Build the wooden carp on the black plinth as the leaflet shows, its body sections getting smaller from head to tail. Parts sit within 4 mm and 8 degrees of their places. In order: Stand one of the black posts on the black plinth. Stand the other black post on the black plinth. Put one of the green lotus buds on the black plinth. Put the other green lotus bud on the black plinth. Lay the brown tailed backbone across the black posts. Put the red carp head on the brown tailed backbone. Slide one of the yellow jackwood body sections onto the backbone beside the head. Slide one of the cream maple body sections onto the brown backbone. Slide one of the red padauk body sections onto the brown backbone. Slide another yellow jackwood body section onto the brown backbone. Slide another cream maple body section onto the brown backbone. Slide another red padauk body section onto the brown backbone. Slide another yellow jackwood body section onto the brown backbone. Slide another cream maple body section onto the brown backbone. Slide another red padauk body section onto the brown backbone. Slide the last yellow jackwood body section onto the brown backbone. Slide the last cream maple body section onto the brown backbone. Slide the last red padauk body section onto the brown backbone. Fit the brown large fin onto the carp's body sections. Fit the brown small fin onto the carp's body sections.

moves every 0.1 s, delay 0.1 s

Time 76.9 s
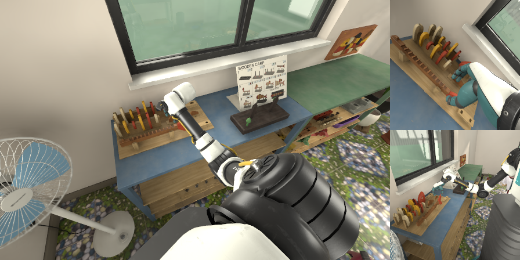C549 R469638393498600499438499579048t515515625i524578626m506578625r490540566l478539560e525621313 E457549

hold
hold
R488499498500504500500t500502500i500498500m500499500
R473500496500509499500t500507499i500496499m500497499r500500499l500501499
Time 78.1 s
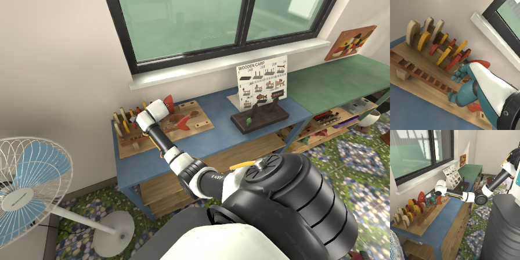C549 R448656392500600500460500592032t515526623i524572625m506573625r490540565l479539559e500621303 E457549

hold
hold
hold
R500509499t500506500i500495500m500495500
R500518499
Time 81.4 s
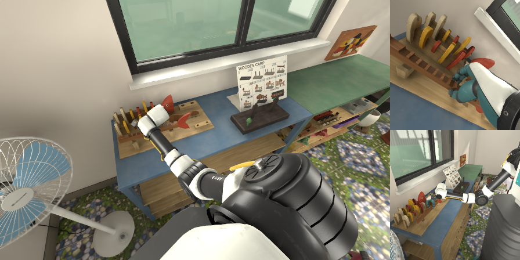C549 R447659392500600500460500592013t515533625i524561625m506561625r491540561l480537556e500622302 E457549

R509446503500497499500
R517445508500494500500
R525450513500490500500
R536464520500487500500
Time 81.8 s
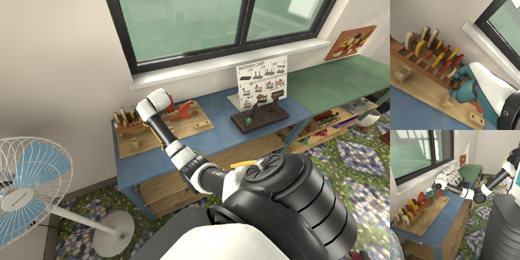C549 R452640394500600501455499590013t515533625i524561625m506561625r491540561l480537556e501619307 E457549

R544479525500483500500
R550491526500482500500
R552495526500481500500
R550497522500482500500
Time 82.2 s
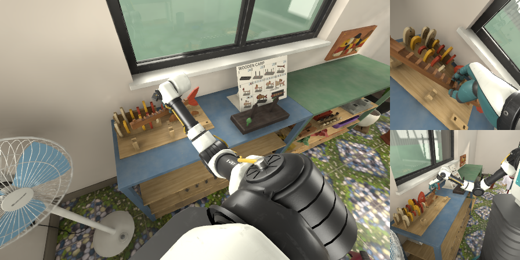C549 R468633403500600501437500578013t515533625i524561625m506561625r491540561l480537556e518615319 E457549

R548497519500483500500
R539498513500486500500
R529497509500490500500
R516498504500494500500
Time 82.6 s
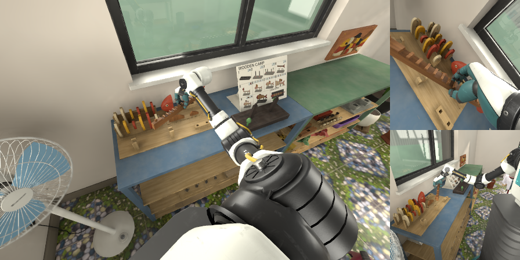C549 R484633410500600500422500563013t515533625i524561625m506561625r491540561l480537556e536608327 E457549

hold
hold
hold
hold
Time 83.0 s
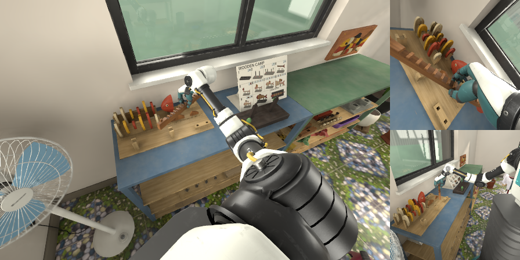C549 R487633411500600500420500560013t515533625i524561625m506561625r491540561l480537556e540606329 E457549

B501498497
B504490487
B508479472
B512468457
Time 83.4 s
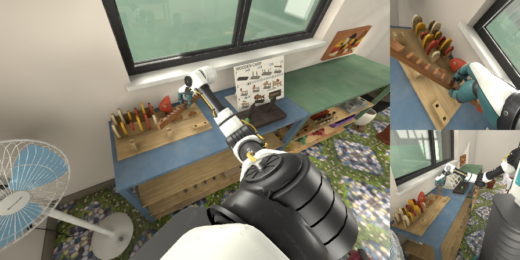C549 R488632412500600501420500560013t515533625i524561625m506561625r491540561l480537556e540606330 E457549

B516459445
B518451435
B519446429
B519443425
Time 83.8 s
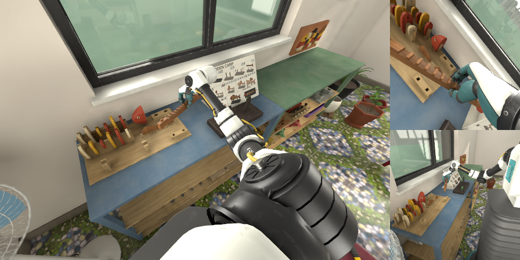C549 R488633412500600500420500560013t515533625i524561625m506561625r491540561l480537556e537606327 E457549

B520443424
B519446427
B517451435
B514459445
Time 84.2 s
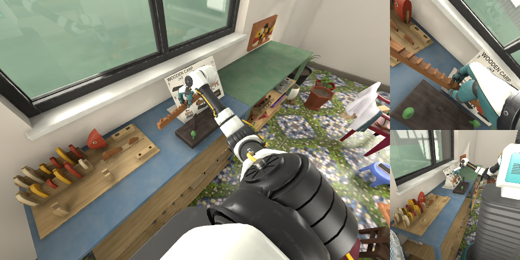C550 R487633411500600500420500560013t515533625i524561625m506561625r491540561l480537556e537606326 E457549

B512468456
B509478470
B504489486
hold
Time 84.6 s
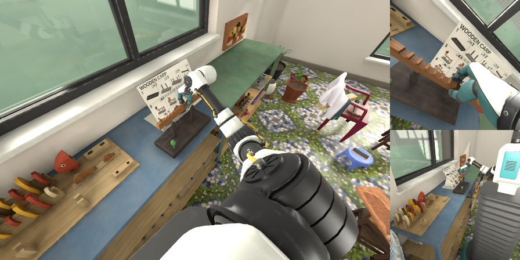C550 R486633410500600500420500560013t515533625i524561625m506561625r491540561l480537556e539606326 E457549

hold
hold
hold
hold
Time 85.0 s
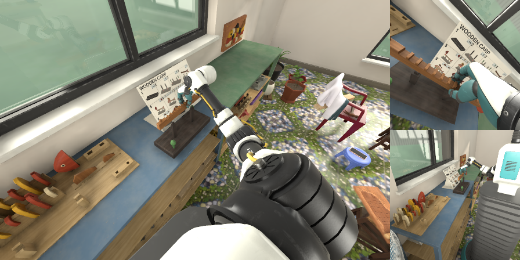C549 R487632411500600501420500560013t515533625i524561625m506561625r491540561l480537556e541606329 E457549

hold
hold
hold
hold
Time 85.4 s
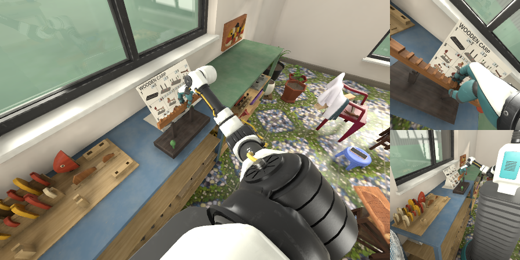C549 R487633411500600500420500560013t515533625i524561625m506561625r491540561l480537556e540606328 E457549

hold
hold
R499503499
R498508500501499500500
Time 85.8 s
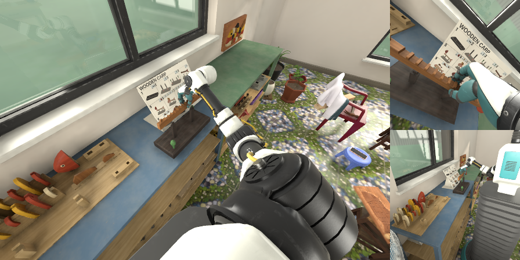C549 R487633411500600500420500560013t515533625i524561625m506561625r491540561l480537556e540606329 E457549

R498510499
R499508499
R500504498
hold
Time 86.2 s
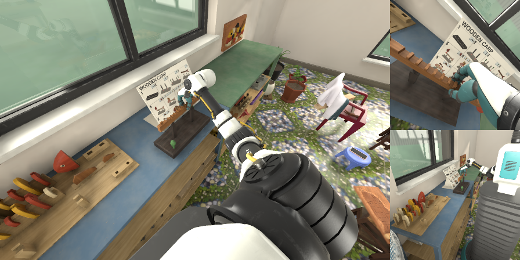C549 R487637412500600501420500559013t515533625i524561625m506561625r491540561l480537556e539607328 E457549

hold
R500498499
hold
hold
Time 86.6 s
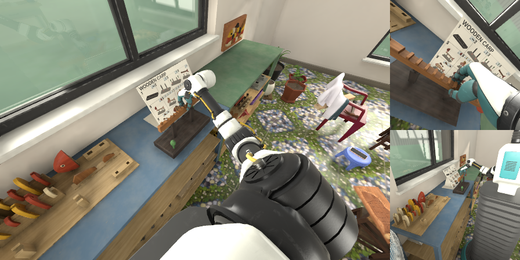C549 R487638412500600501420500560013t515533625i524561625m506561625r491540561l480537556e539607327 E457549

hold
R500499498
R500501498501501500500
R500504498
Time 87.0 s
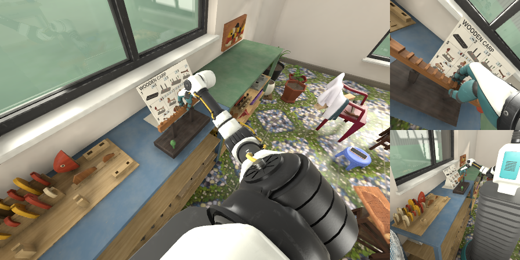C549 R487638412500600501420500560013t515533625i524561625m506561625r491540561l480537556e539607327 E457549

R500507499
R500510499
R500511498
R500507498
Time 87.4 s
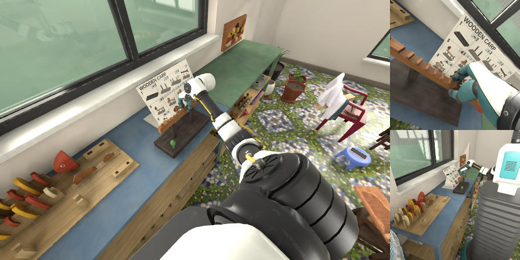C549 R487642412500600501420499560013t515533625i524561625m506561625r491540561l480537556e539609327 E457549

hold
hold
hold
Rt501507498i499496499m500497499
Rt500501500i500499500m500499500
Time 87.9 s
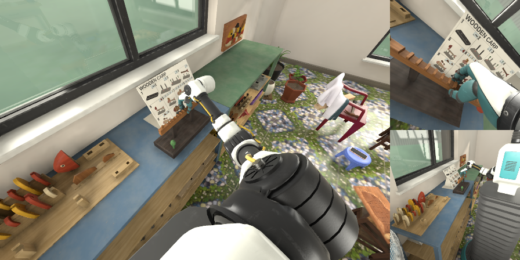C549 R487644412500600502420499560013t515533625i524561625m506561625r491540561l480537556e539609326 E457549

R499496498t500498500i500502500m500502500
R499494498t500496500i500504500m500504500
R500487498t500489499i500511499m500511499r500500501l500501501
R500479499t500489500i500510500m500510500r500500502
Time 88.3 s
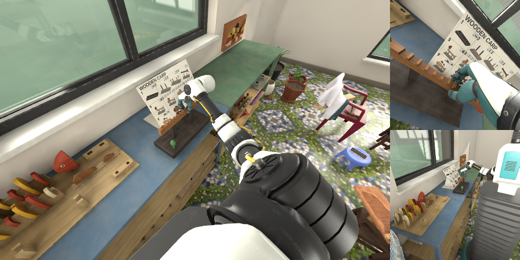C549 R486643412500600502420499560020t515530625i523565626m507565626r491540561l480537556e539609326 E457549

R500469499t500492500l499501501
R500465499t500497500r500500502
R500468498r499500502l500500501
R500475498l500500501
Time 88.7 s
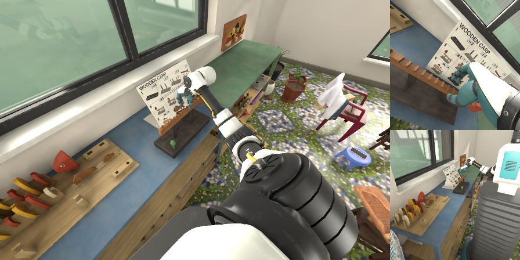C549 R487632412500600502420499560038t515520625i524573625m507573625r491540563l479538558e540607328 E457549

R500485498r500500502l500501501
Rl500501501
R500497499
hold
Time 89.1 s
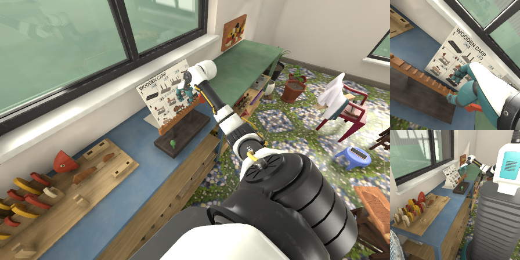C549 R487627412500600502420499560038t515520624i524573625m507574625r490540565l479539559e540605330 E457549

hold
B501502503
B502508513
B504516528
B506525543
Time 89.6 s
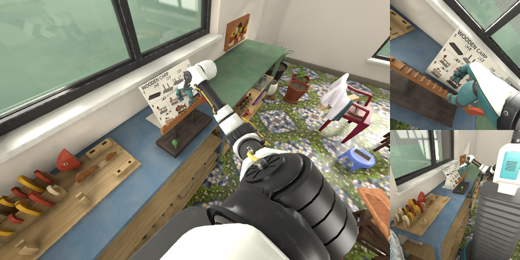C549 R486628412500600501420499560038t515520624i524573625m507574625r490540565l479539559e540605329 E457549

B508533556
B509540566
B509544572
B509545575
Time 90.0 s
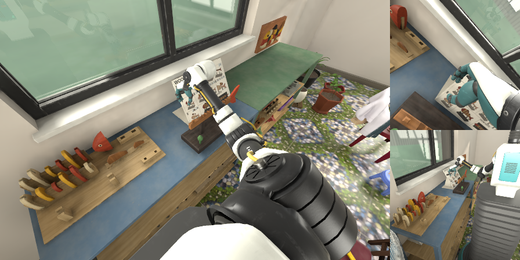C549 R486627411500600502420499560038t515520624i524573625m507574625r490540565l479539559e544605329 E457549

B509545577
B509543573
B509540567
B508534557
